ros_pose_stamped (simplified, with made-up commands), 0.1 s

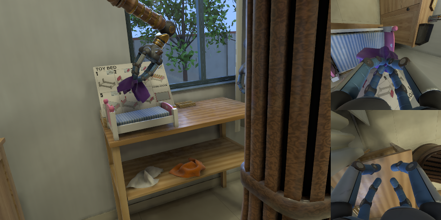R 623 -452 854, 0 0 -100, -49 87 0, 46, tips 0 -33 179, 33 0 179, 0 33 179, -33 0 179. L 640 236 1022, 2 64 -77, -69 57 45, 7, tips 0 14 180, 14 0 180, 1 -13 180, -13 0 180. Base. Camera -446 514 1144, 90 -34 -26, -37 -92 -8
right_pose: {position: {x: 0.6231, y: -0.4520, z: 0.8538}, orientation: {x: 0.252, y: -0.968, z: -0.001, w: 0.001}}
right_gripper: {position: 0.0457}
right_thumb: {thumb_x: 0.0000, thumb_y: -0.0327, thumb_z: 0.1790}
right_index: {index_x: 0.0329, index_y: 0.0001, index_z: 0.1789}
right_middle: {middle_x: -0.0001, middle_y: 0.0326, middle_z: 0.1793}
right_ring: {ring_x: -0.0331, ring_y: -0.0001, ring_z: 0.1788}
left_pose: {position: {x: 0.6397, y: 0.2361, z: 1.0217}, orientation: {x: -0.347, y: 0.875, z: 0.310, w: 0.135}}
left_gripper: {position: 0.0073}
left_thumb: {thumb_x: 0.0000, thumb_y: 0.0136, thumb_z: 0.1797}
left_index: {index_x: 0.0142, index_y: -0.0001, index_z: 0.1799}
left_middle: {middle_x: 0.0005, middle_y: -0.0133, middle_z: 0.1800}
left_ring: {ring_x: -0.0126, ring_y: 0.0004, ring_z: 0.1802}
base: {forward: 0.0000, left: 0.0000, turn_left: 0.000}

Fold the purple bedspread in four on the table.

right_pose: {position: {x: 0.6233, y: -0.4518, z: 0.8541}, orientation: {x: 0.252, y: -0.968, z: -0.001, w: 0.001}}
right_gripper: {position: 0.0459}
right_thumb: {thumb_x: 0.0000, thumb_y: -0.0330, thumb_z: 0.1791}
right_index: {index_x: 0.0331, index_y: 0.0000, index_z: 0.1791}
right_middle: {middle_x: 0.0000, middle_y: 0.0331, middle_z: 0.1794}
right_ring: {ring_x: -0.0340, ring_y: 0.0000, ring_z: 0.1787}
left_pose: {position: {x: 0.6388, y: 0.2723, z: 1.0181}, orientation: {x: -0.341, y: 0.860, z: 0.349, w: 0.151}}
left_gripper: {position: 0.0000}
left_thumb: {thumb_x: 0.0000, thumb_y: -0.0087, thumb_z: 0.1659}
left_index: {index_x: -0.0183, index_y: -0.0002, index_z: 0.1582}
left_middle: {middle_x: 0.0005, middle_y: 0.0192, middle_z: 0.1571}
left_ring: {ring_x: 0.0201, ring_y: 0.0001, ring_z: 0.1575}
